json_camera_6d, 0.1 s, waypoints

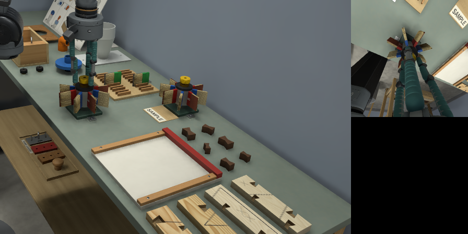R -283 -122 1354, -12 88 47, 93 -7 36, 42. Base. Camera 685, 12 -87 -47
{"arm": {"position": [-0.283, -0.122, 1.354], "rotation": [-0.351, -0.478, 0.805, 0.929, -0.068, 0.364], "gripper": 0.042}, "base": [0.000, 0.000, 0.000]}

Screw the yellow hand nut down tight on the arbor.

{"arm": {"position": [-0.284, -0.122, 1.354], "rotation": [-0.829, -0.354, 0.434, 0.546, -0.339, 0.766], "gripper": 0.043}, "base": [0.000, 0.000, 0.000]}
